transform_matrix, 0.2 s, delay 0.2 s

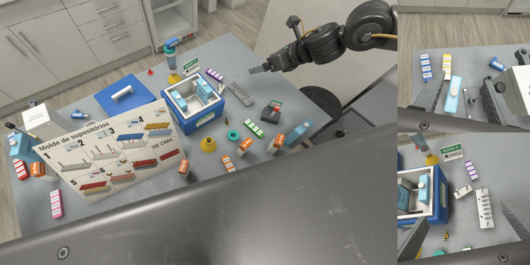R 534 -389 304, 62 25 -74, 38 -93 0, 104. L 568 569 268, 70 -2 -71, -3 -100 0, 53. Base. Head -17 63. Camera 116 -21 758, 43 -13 -89, -29 -96 0
right matrix: 0.689 0.376 0.619 0.534 0.281 -0.927 0.250 -0.389 0.668 0.001 -0.744 0.304; gripper: 0.104
left matrix: 0.710 -0.032 0.704 0.568 -0.024 -0.999 -0.022 0.569 0.704 -0.001 -0.710 0.268; gripper: 0.053
base: 0.000 0.000 0.000
head: -0.297 1.096

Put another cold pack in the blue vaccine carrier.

right matrix: 0.687 0.376 0.622 0.532 0.282 -0.927 0.248 -0.386 0.670 0.005 -0.743 0.307
left matrix: 0.706 -0.033 0.707 0.563 -0.022 -0.999 -0.024 0.572 0.708 0.001 -0.706 0.269
base: -0.001 0.000 0.002
